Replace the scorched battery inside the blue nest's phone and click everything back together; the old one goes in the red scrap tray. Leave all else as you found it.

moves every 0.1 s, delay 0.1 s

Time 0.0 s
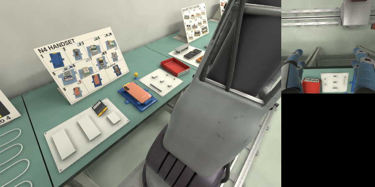C545 R595591361500600500426500433126t518426647i518574647m482574647r482426647e544476301

hold
R497500501t500504500i500496500m500496500r500504500
R492501502t500507500i500493500m500493500r500507500
R482502503t500510500i500490500m500490500r500510500
R472502505t500510500i500490500m500490500r500510500
R462503508t500509500i500490500m500490500r500510500
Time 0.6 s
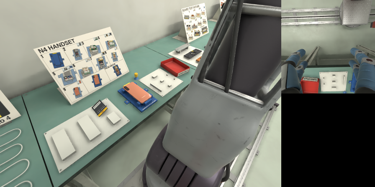C545 R589591362500600500426500433113t518435647i518565647m482565647r482435647e543475300

R453504510t500506500i500490500m500490500r500510500
R448504511t500505500i500491500m500491500r500509500
R446505511t500505500i500496500m500496500r500504500
R445505511t500503500i500500499m500500499r500500499
R445505511t500507501i500484500m500484500r500516500
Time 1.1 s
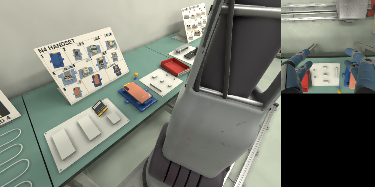C545 R563594367501600499426500433091t518446647i518553647m482553647r482447647e534474298

R445505511t500498500i500499500m500499500r500501500
R445505511t500500499i500501500m500501500r500499500
R445505511t500504499i500497500m500497500r500503500
R445505512501500501500t500503499i500503499m500503499r500497499
R445505512t500501500
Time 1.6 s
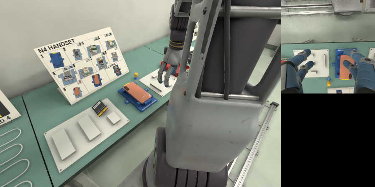C545 R536596372501600499426500433085t518448647i518549647m482549647r482451647e527473299

R445506512
R446509511i500502500m500502500r500498500
R448513511
R457519509
R470525507500499501500
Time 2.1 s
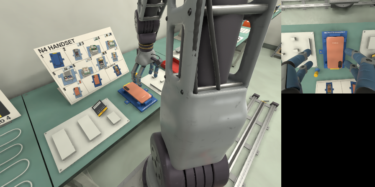C545 R504601378501600500426501433086t518449647i518551646m482551646r482449646e519476308

R483523504
R493517502
R499510500
hold
hold
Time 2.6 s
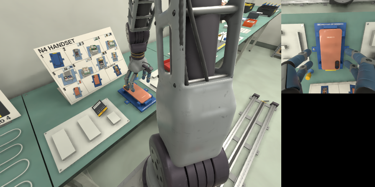C545 R498610379500600500426500433086t518449647i518551646m482551646r482449646e515479317

hold
R499502498
R498506495
R498513493500501501500
R498520494
R499524497
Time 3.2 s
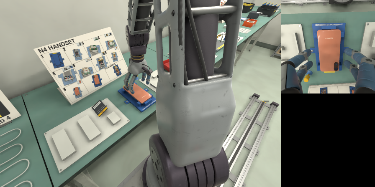C545 R497613377500600500426500433086t518449647i518551646m482551646r482449646e514479318

R499524499
R500518499
R500511500
R500505500
hold
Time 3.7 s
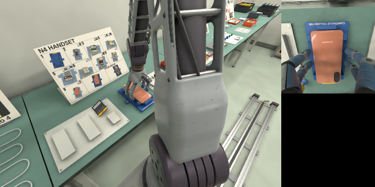C545 R497624376500600500425499433086t518449647i518551646m482551646r482449646e512483325

R500500500
Rt500503500i500498500m500498500r500502500
Rt500506500i500494500m500494500r500506500
Rt500509500i500491500m500491500r500509500
Rt500510500i500489500m500489500r500511500
Rt500496500i500495500m500495500r500505500
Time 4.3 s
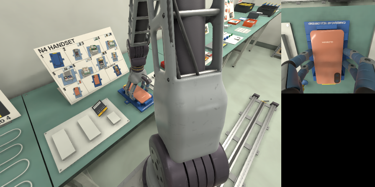C545 R497624377499600500425500433076t518454647i518546646m482546646r482454646e512483325

Rt500502500i500491500m500490500r500509500
Rt500518498i500470495m500469495r500530495
Rt500534493i500451484m500451484r500549484
Rt500537490i500447479m500447479r500555479
hold
Rt500535491
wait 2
R500499500
R500498500
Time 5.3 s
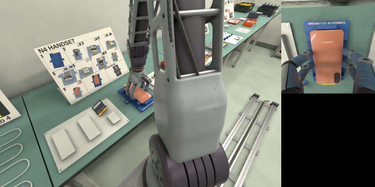C545 R497624376499600500425499433069t518457646i518542646m482542646r482457646e512483326

R500496500
R500495500
R500492500
R498487499
R491482492
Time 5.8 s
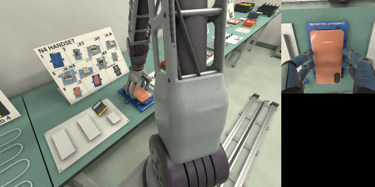C545 R497622376499600500425499433069t518457646i518541646m482542646r482457646e512482324

R482481484
R472486474
R465494466
R461499463500500500500
R459500462
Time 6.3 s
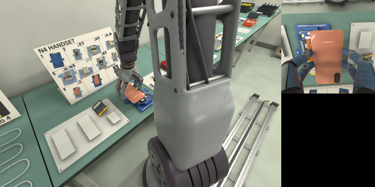C545 R488614368500600500425500433069t518457646i518541646m482542646r482457646e510478312

R459500462
R460500462
R459501462
R459501462
R459501462
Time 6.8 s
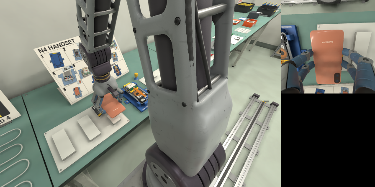C545 R464614345501600501425501433069t518457646i518541646m482542646r482457646e502476302

R459500462
R459500462
R459500462
R459501462
R459502463
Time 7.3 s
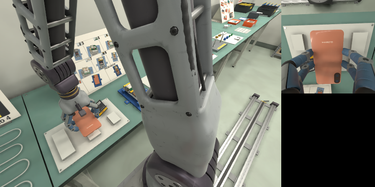C545 R444614326501600501425501433069t518457646i518541646m482542646r482457646e493478296

R461509465
R466518469
R478526479
R489530490
R496525498
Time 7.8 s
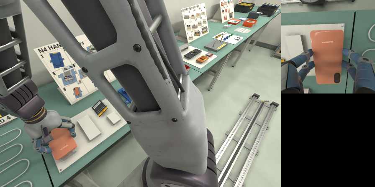C544 R422614307501600500426501433069t518457646i518541646m482542646r482457646e476475291

R499516500
R500507500
hold
hold
Rt500527495i500459488m500458488r500543488
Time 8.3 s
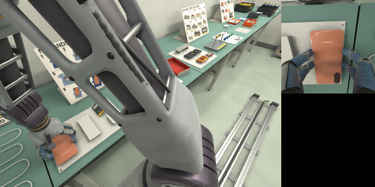C545 R423629306500600500425500433069t518456646i518542646m482542646r482457646e472486293

Rt500509499i500485498m500485498r500515498
Rt500499500i500500501m500500501r500500501
Ri500501500m500501500r500499500
hold
Rt500499500i500500499m500500499
Rt500498500i500502500m500502500r500498500
Rt500494500i500507500m500507500r500495500
Rt500495500i500507500r500494500
Rt500498500i500504500m500504500r500497500
hold
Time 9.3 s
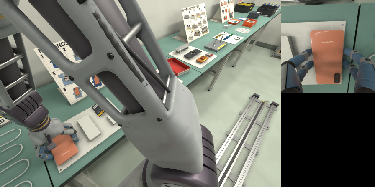C545 R423629306500600500425500433084t518449646i518549647m482549647r482450646e472486293

R500497500r500501500
R500494500
R500489500
R500485500
R500484500
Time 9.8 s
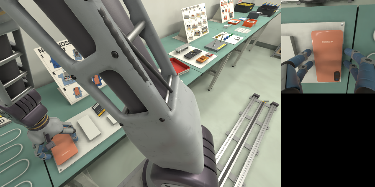C545 R423626306500600500425500433084t518450646i518550646m482550647r482450646e474485292

R500486500
R500492500
hold
hold
hold
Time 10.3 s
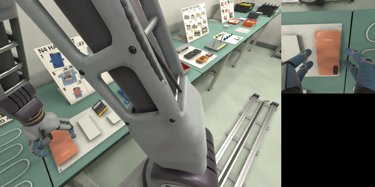C545 R423621306500600500425500433084t518450646i518550646m482550647r482450646e478483291

Rt500499500i500501500m500501500r500499500
Rt500493501i500507501m500507501r500493501
Rt500488502i500515501m500515501r500485501
Rt500483501i500520500m500520500r500480500
Rt500485500i500517499m500517499r500483499
Rt500490499
Rt500494499
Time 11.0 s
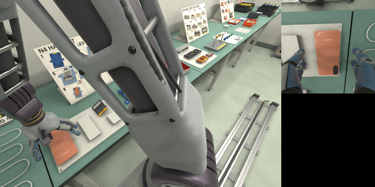C545 R423621306500600500425500433126t518430648i518572647m482572647r482428647e478483291

hold
hold
R500496500t500507500i500496500m500496500r500504500
R501493502t500510500i500492500m500493500r500508500
R506491506t500511499i500490500m500490500r500510500
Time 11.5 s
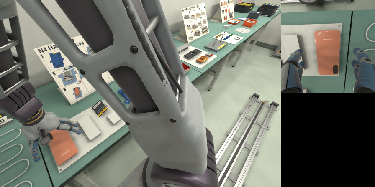C545 R423620306500600500425500433126t518430647i518572647m482572647r482428647e479483291

R512491510t500509499i500490500m500490500r500510500
R518493516t500507500i500490500m500490500r500510500
R523496522t500506500i500489500m500489500r500511500
R528498526t500505500i500489500m500489500r500511500
R530499528501500500500t500505500i500489500m500489500r500512500
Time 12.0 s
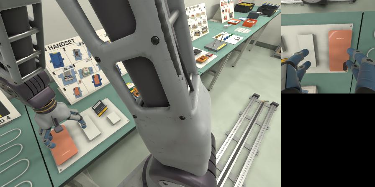C545 R432616315500600500426500433096t518443647i518555647m482556647r482445647e486480293

R532500529t500506500i500489498m500489498r500512497
R532500529t500507500i500488493m500489493r500512492
R531500529t500508500i500488489m500489489r500511488
R532500529t500508497i500489486m500489486r500510487
R532500529t500509493i500490490m500490490r500510491
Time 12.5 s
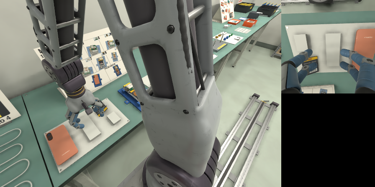C545 R449616331499600500425500433066t518454647i518536638m482537638r482464637e495478298

R532500529t500509490i500491494m500490494r500510495
R531500529t500509488i500490499m500490499r500510499
R531500529t500509491i500490500m500489500r500510500
R532500529t500509494i500495500m500495500r500505500
R532500529t500508498i500495500m500495500r500504500
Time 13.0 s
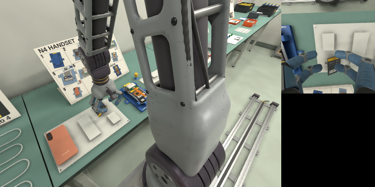C545 R466616347499600500425499433036t518469632i518522631m482522631r482479631e502477304

R531500529t500506499
R531500529t500505500r500502500
R532500529t500507500
R532500529
R532500529t500501499i500497499m500497499r500503499
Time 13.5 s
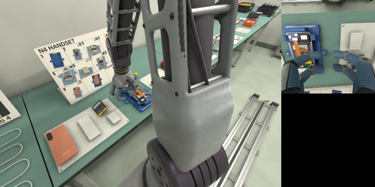C545 R483616363499600500425499433022t518479631i518518631m482518631r482482631e508478311

R531501528t500503497i500492496m500492496r500508496
R528505526t500499500i500499500m500499500r500501500
R523510522t500501501i500503501m500502501r500498501
R515515515500500499500
R508517508
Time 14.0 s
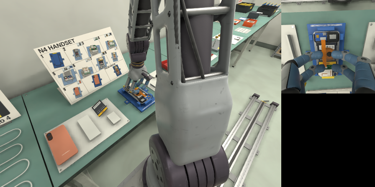C545 R498619376499600500425499433019t518481630i518516630m482516630r482484630e513481320

R504514503
R501509501
R500504500r500499500
hold
hold
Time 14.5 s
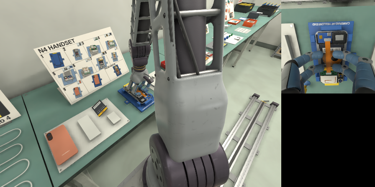C545 R499625378500600500426500433020t518482631i518518631m482517631r482483630e513484326

hold
R500501500
R499504500500499500500
R499505499
R500505499
R500503500
Rm500501500
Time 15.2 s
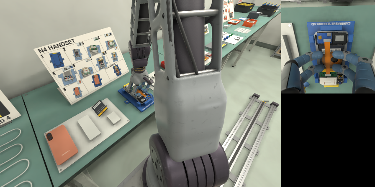C545 R499626378500600500426500433020t518482630i518518630m482517630r482482630e512484327

R500502500t500503500i500497500m500497500r500503500
R500501500t500505500i500496500m500496500r500505500
Ri500496501
Rt500503501i500496501m500496501r500504501
Rt500503501i500496501m500496501r500504501
Ri500496500r500504500
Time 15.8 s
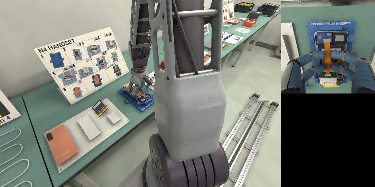C545 R499626378500600500426500433011t518487630i518514630m482513630r482487630e512484327

Rt500499500i500499500m500499500r500501500
Rt500501498i500496497m500496497r500505497
Rt500505496i500491494m500491494r500510494
Rt500507495i500489493m500488492r500513492
hold
Rm500488493
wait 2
R500500500
R500499500
R500498500
R500496499
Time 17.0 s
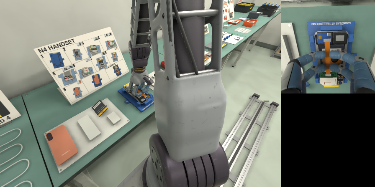C545 R499626378500600500426500433006t518488630i518511630m482511630r482488630e512484327

R500493499
R498488498m500490494r500510494
R492484493
R483482486
R473487477
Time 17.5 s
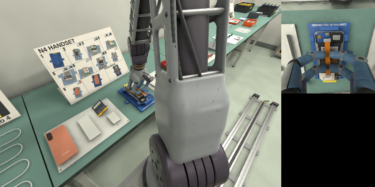C545 R498622377500600500426500433006t518488630i518511630m482509629r482490629e513482322

R465494469
R461499466
R460500465499500500500
R459500465
R459500464
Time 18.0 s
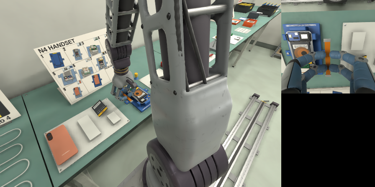C545 R482617362500600501426501433006t518488630i518511630m482509629r482490629e506478311

R459500464
R460500464
R460501465
R459501465
R461506466
